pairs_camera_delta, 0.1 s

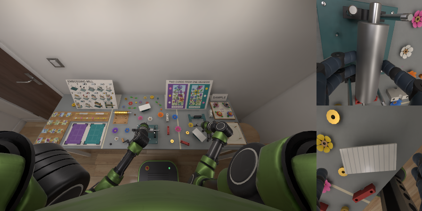R 348 218 848, 0 54 84, 62 66 -43, 126, tips 0 -74 145, 12 72 147, -12 73 147. L -100 202 858, 1 30 95, 0 -95 30, 33, tips 0 25 145, 12 -25 146, -12 -25 146. Base. Head 0 57. Camera 938, 0 -54 -84

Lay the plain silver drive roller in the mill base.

R: position x=+0 y=+0 z=+0 thumb thumb_x=+0 thumb_y=+0 thumb_z=+0 index index_x=+0 index_y=+0 index_z=+0 middle middle_x=+0 middle_y=-1 middle_z=+0 | L: position x=+0 y=+11 z=+17 rotation rx=+0.1 ry=+0.1 rz=+0.0 grip=-15 thumb thumb_x=+0 thumb_y=-23 thumb_z=-8 index index_x=+0 index_y=+21 index_z=-8 middle middle_x=+0 middle_y=+21 middle_z=-8 | base forward=+0 left=+0 turn_left=+0.0
